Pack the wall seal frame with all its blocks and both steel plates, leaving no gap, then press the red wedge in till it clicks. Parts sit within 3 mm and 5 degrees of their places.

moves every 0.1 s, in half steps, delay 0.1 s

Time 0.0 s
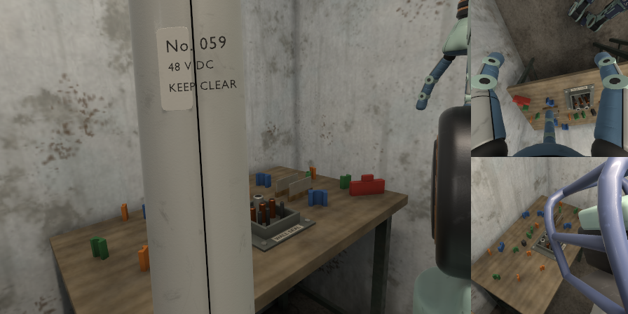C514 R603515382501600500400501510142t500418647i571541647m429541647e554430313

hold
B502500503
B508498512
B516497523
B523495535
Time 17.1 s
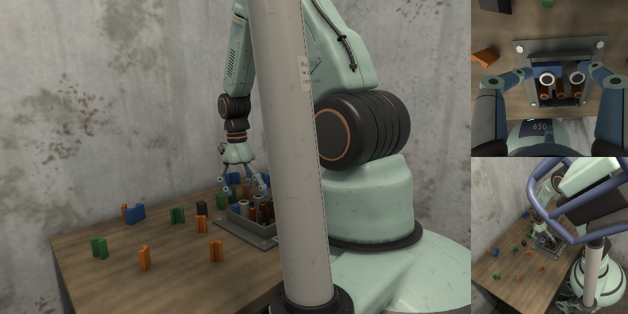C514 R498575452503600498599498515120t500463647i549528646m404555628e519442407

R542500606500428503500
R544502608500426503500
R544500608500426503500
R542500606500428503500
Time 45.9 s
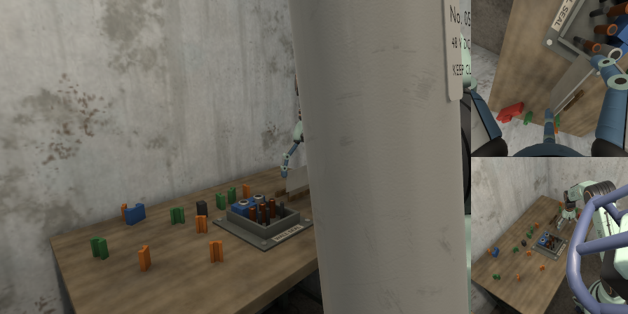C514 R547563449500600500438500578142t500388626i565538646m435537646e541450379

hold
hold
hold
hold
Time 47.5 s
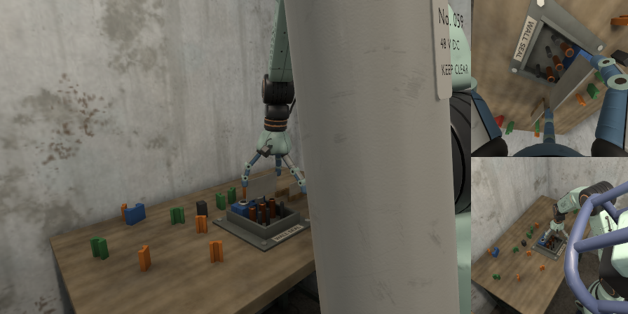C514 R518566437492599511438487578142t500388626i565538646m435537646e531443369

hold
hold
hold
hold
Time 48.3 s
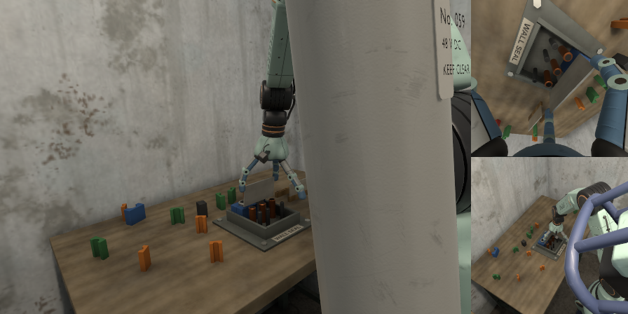C514 R516570437491599510438487577142t500388626i565538646m435537646e530445371

R497536500
R499530502
R499532502
R499536502
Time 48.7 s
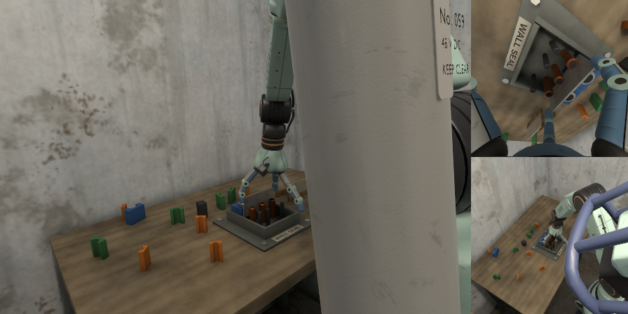C514 R516579438491599510438487577142t500388626i565538646m435537646e529449376

R499530502
R500520500
R501510498503500503500
R501504498
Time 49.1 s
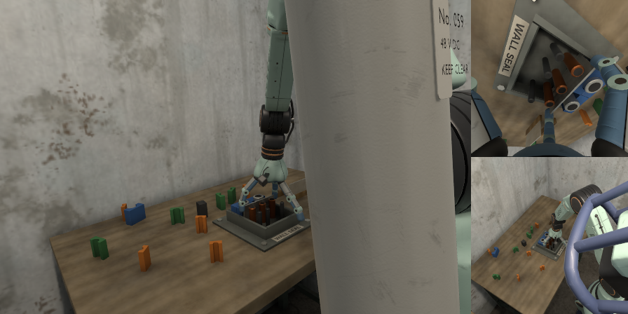C514 R515585438491599510438486577142t500388626i565538646m435537646e528453380

R503502500502500501500
hold
hold
Ri503502500m497502500
Ri506504498m494504498
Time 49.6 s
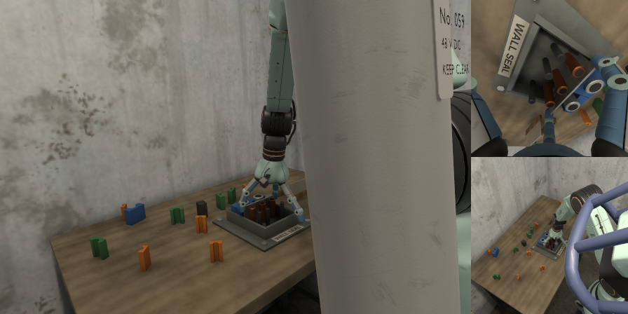C514 R516585438490599512438484577142t500388626i565538646m435537646e528452380

Ri507504497m493504497
Ri508504497m493504498
Ri504502499m496502499
Ri501500501
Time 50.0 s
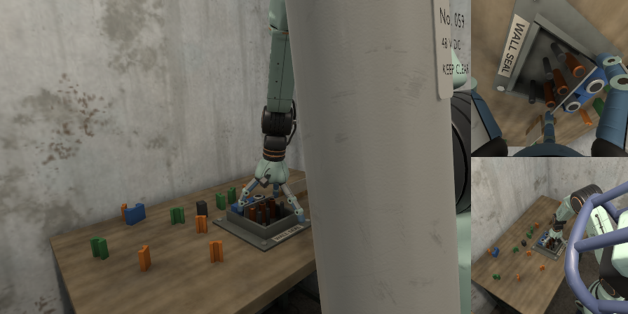C514 R516585438490599512438485577142t500388626i572542644m428541644e528453380

Ri500500501m498502500
Ri501500501
Ri502501500m498502500
Ri502502499m498501499
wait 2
R500486500i501500500
R494468500500502500500
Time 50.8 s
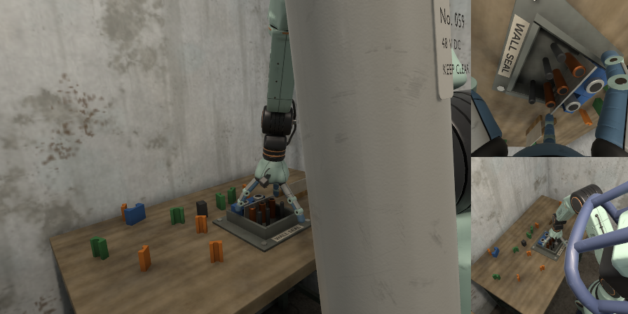C514 R516585438490599512438485577142t500388626i576545643m423544643e528453380

R479454503499512502500
R458450508496524505500
R427464516495544506500
R399484521492560509500
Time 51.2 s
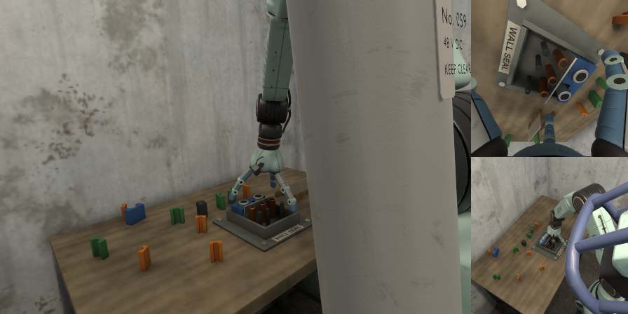C514 R511576438489599511446485583142t500388626i577545643m423544643e527449375

R384496523492570512500
R378500523492574512500
R378502523489574512500
R378502523489574512500
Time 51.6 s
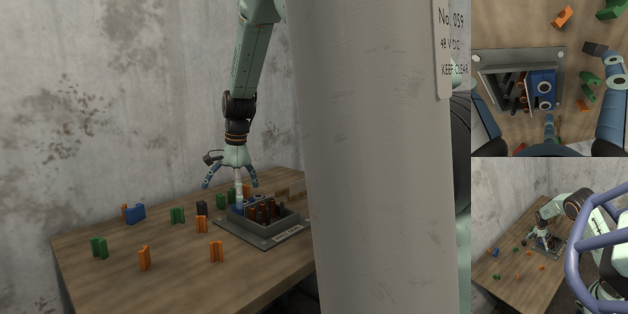C514 R487574443488599511493488599142t500388626i577544643m423544643e518453376

R377502525489574512500
R377502525489574512500
R377502525489574512500
R378502523489574512500
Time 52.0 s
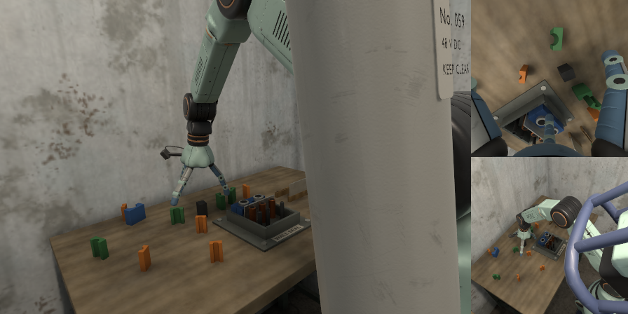C514 R460574448486599510547498588142t500388626i577544643m423544643e506463380

R381504523489570512500
R385508522489564512500
R399520521494546510500
R420528518498528506500
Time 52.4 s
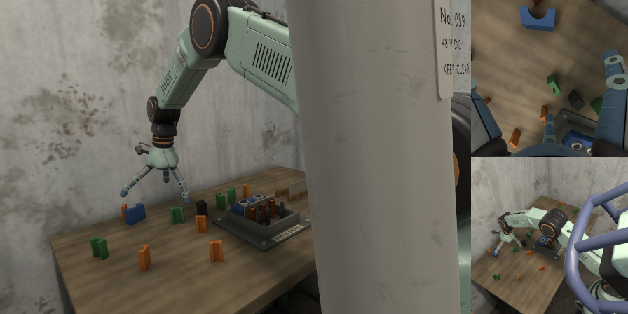C514 R434574452483598509585509552142t500388626i577544643m423544643e494478384

R444528512
R468522506500504503500
R486512504
hold
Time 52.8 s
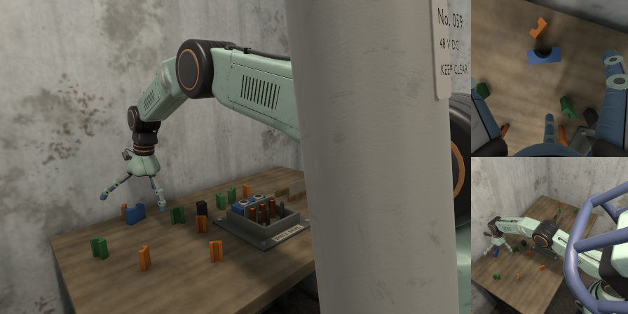C514 R420580455482598510591512540142t500388626i577544643m423544643e487493386

hold
hold
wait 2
Rt500509508i491495503m488507492
Rt500523517i487493504m480512483
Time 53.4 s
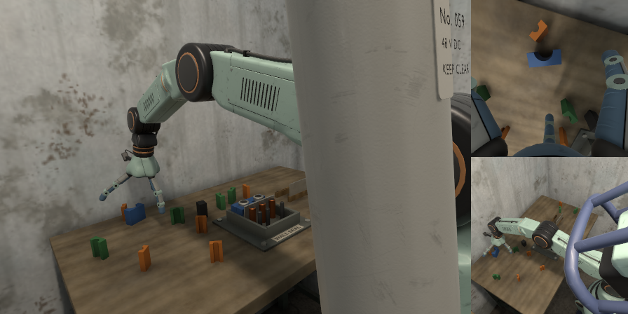C514 R420580455482598510591513540142t500388626i577544643m423544643e487494386

Rt500525517i487493504
Rt500525514i488493502
Rt500527511i489494501
Rt500522508i490494500m497502497
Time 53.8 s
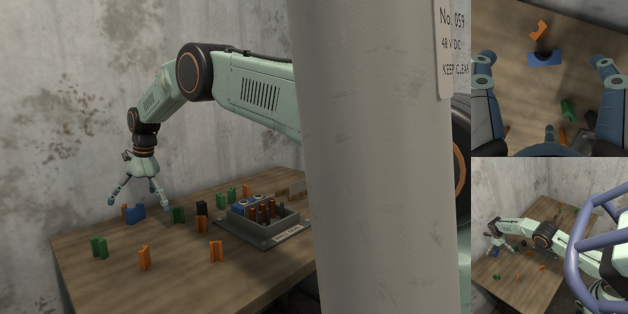C514 R420580455482598510591513540142t500413644i563537648m406555629e487494386

Rt500516505i490494499
Rt500509502i492495499
Rt500506500
Rt500506500
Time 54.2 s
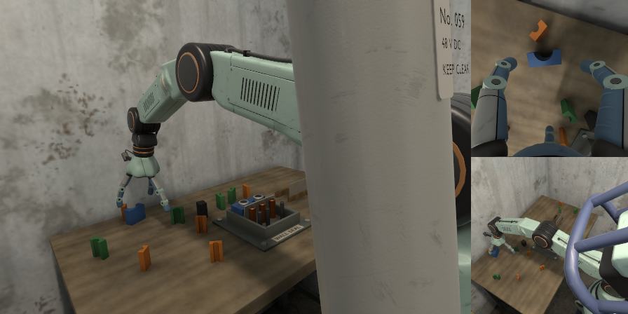C514 R420580455482598510591513540140t500436652i551530647m404556628e487494386

Rt500508500
Rt500509499
R498500499t500501500
R493506496t500501500
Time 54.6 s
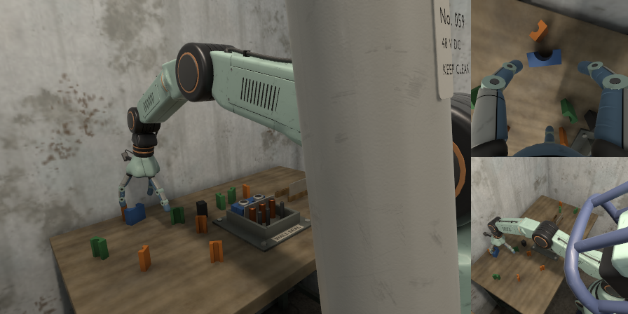C514 R420580455482598510591513540132t500446652i549528647m404556628e487494386

R487514491t500501500
R484526488t500502500
R484532491
R488530495t500501500
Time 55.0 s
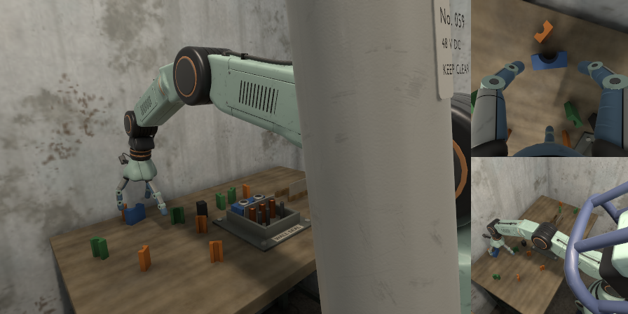C514 R418583453482598510591513540131t500447652i549528647m404556628e485496386

R496524499
R500512500t500501499
R501504498t500501499
Rt500501499
